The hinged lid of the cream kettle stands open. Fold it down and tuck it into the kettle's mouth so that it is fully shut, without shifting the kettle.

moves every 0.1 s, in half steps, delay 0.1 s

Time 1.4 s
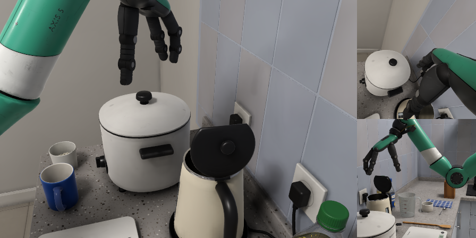C530 R489549394500600500548500588119t521486652i530630654m506630655

hold
Ri499500500m500498500
Ri497500500m500476498
Ri494500500m501446482
Ri493500499m502434454
Rm502453449
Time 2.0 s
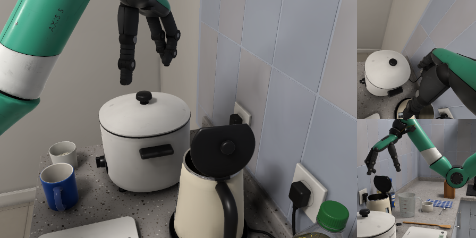C530 R489549394500600500548500588101t521486652i525629653m506587644

Rm502481465
Rm501495486
Rm500498492
Ri499499500m500500494
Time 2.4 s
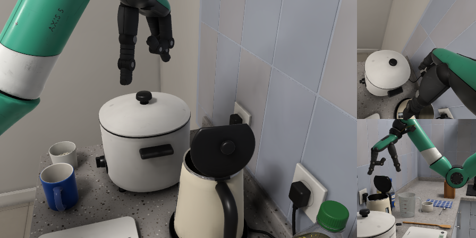C530 R489549394500600500548500588083t521486652i522626654m508554598

R504498489503504498500t500506501i499494500
R512498473510508493500t500511501i500489500
R520500457516512491500t500513501i500492499
R528502444522518489500t500513500
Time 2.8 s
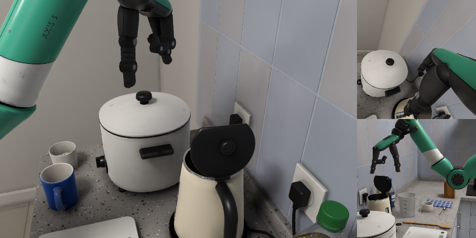C530 R491549390504600505551494586069t522495653i521614656m508555593

R530504437522520486500t500512500i500494499
R529506435522520486500t500512500i500489500
R530508437524520485500t500512500i500488500
R532512436524520485500t500511500i500488500
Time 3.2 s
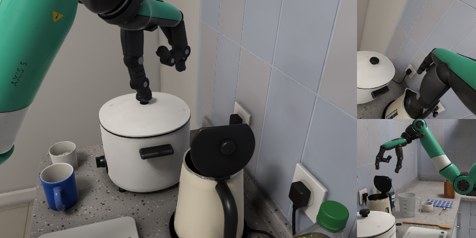C530 R498549377516597520562475574049t522510653i521604655m508555593

R528516438522520486500t500510500i500495500
R528518438524522485500t500502500i500495500
R530518440524520485500t500502500
R530522440524520485500t500499500i500499500
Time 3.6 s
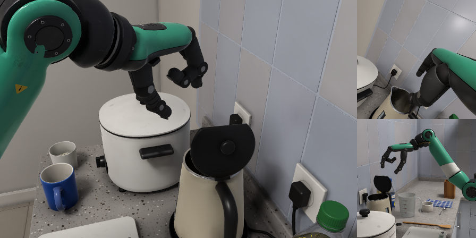C530 R505552364530589533568455558035t522519653i521595655m508555593

R529524443524520485500t500507499i501493499m500500498
R529528443522522486500t500502500i500499500m500499500
R530530447522520486500t500505500i500495500m500500499
R528530454519518486500t500499500i500502500m500500501
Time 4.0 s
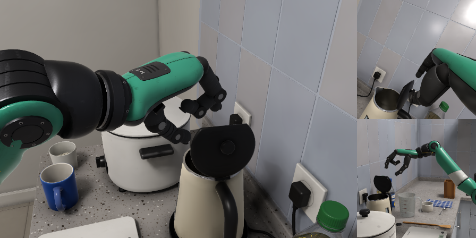C530 R512557352545579542570440538030t522523653i522592654m508554592

R523528467516516488500t500499500i500502500
R517526480513512490500
R510518490508508494500
hold
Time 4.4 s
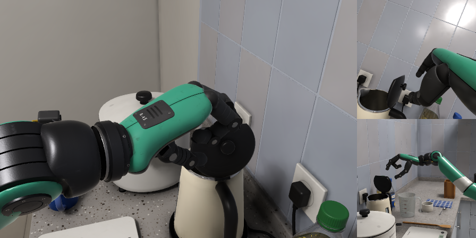C530 R517562345555570546568431524031t521523653i522593654m508554593

hold
hold
R510514517t500503500i500497500
R520528533t500505500i500496500
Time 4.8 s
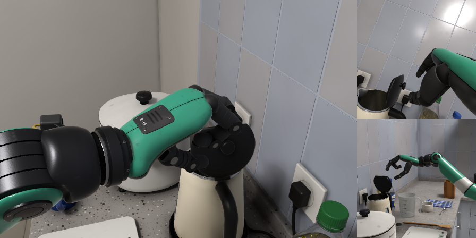C530 R517563345556569545568430522031t521523653i522593654m508554593

R521532537i500496500
R517526532t500504500i500496500
R514520525t500503500i501496500
R509514518t500503500i501496500
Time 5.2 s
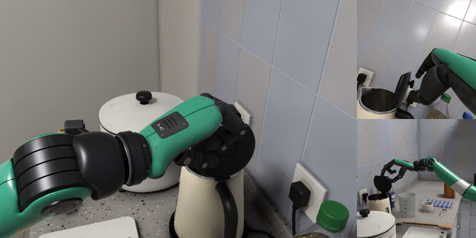C530 R522570353556569545568430523023t522528653i522589655m508554593

Rt499503500i500496500
R500502503t500504500i500496500
Rt500504500i500496500
R500500500t500504500i500496500
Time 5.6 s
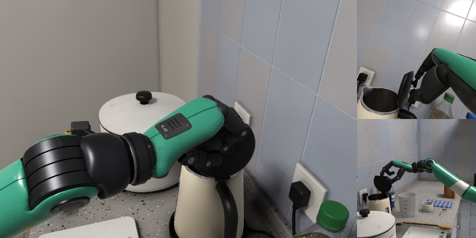C530 R522571355556569545568430523017t521532653i523584655m508554593

Rt500504500i500496500
Rt500504500i501496500
Rt500504500i501496500
Rt500504500i500501500
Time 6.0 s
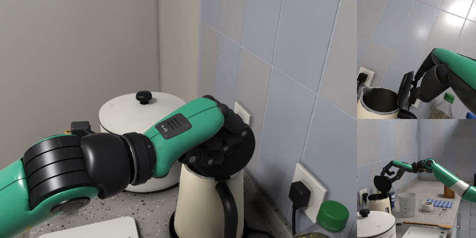C530 R523571355556569545568430523010t522537653i523580655m508554593

Rt500504500
Rt500499500i500498500
Rt500503499i500494499m500500499
Rm500499496
R501500502497500500500
R499498508489498498500m500500496
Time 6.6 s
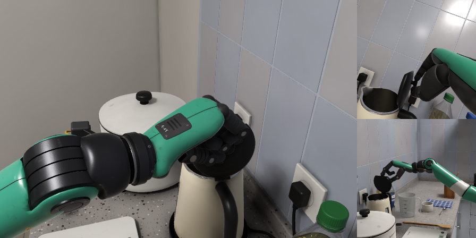C530 R523571355556569545568430523007t522539653i523579655m509554590

R496496518480494497500m500500497
R496496528473492498500m500501497
R494498532468492497500
R494500532468494497500
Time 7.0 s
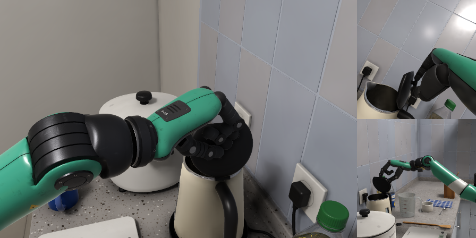C530 R522570359556575536565434537007t522539653i523579655m509554586

R494502532468492497500
R494506532466492498500
R494508532466494501500i501495499m500500498
R496510531466494501500t500503499
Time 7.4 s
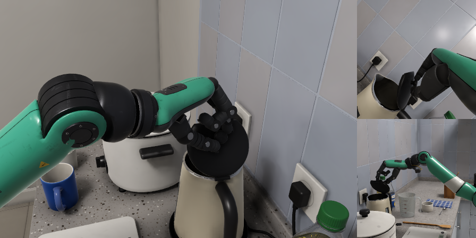C530 R521572365556581519561444556007t522539653i523579655m509555586

R495512529467494500500t500504499i501494499
R495514529467494500500m500500499
R496518528466494501500m500500499
R497518525466496501500i501493498m500500498
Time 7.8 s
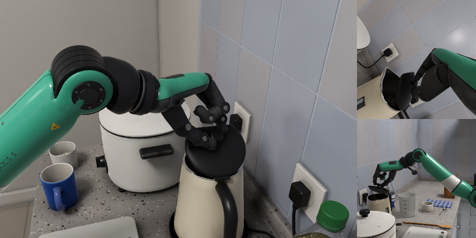C530 R520575371556583500559461571007t521540653i523579655m509555584

R495520524466496501500
R497522522465498504500m500500498
R497524522467498503500t501505499
R497522520468498501500
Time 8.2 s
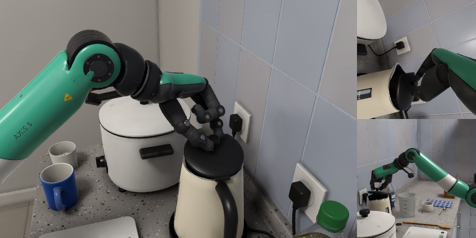C530 R519579375554581479557482580007t521539653i524579655m509555582

R498522514471498502500i501493498m500501499
R498518511480500503500i501492498m500501498
R498516507487500502500
R500508503
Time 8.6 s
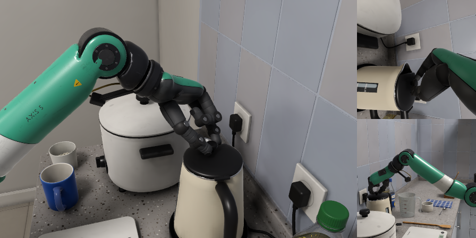C530 R519584378553577464557498582007t521540653i523579655m509556580

Rt501506499m500500499
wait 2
R500504500t501503499i501496499
R500500500t500500499i500499500
R498496501t500499500i500501500
R494486502t500498500i500502500
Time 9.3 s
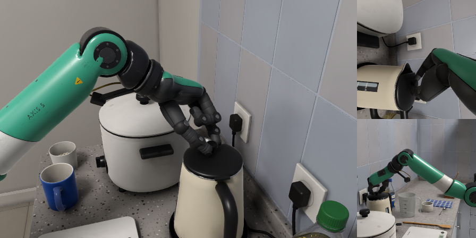C530 R519584378553576463557500582008t521539653i523579655m509556579

R488466507t500498500i500502499
R484446512t500497500i499503500
R476428518t501491500i499508500m500499506
R469418521t500486500i498513500m500498509
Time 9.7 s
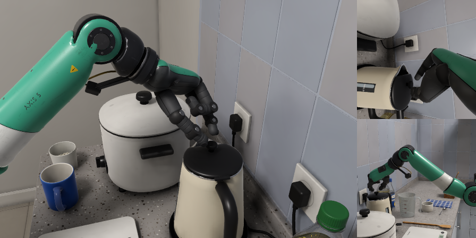C530 R517577379553576464557499582012t521536653i523582654m509556579

R470428520t501482501i499516500m500498509
R479448516t500485500i499514500m500500507
R490472507t500490500i500508500m500501505
hold
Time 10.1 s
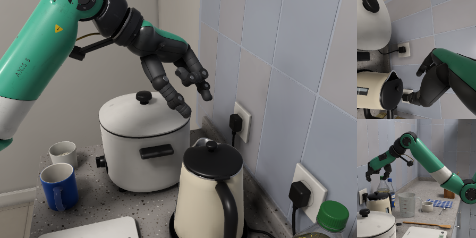C530 R511562383554576464556499583038t521518653i521599655m509554589

Rm500500502
hold
hold
hold
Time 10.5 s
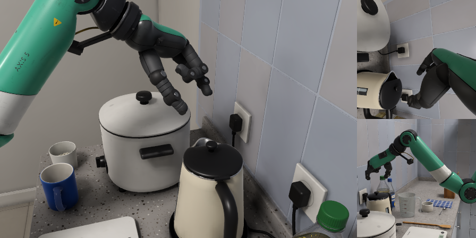C530 R510561384553576464557500582044t521513653i521602655m509554593

hold
hold
hold
hold
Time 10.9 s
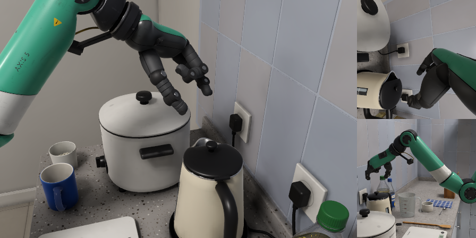C530 R510561384553576464557500582045t521513653i521602655m509554593

done
